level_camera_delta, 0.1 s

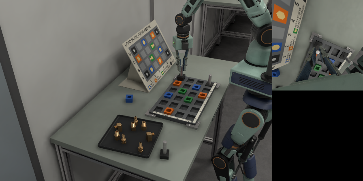R 226 777 1488, 1 100 0, 98 -1 20, 15. Base. Camera 871, -2 53 85, 100 4 0

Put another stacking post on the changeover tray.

R500505499500500500492 B500500500
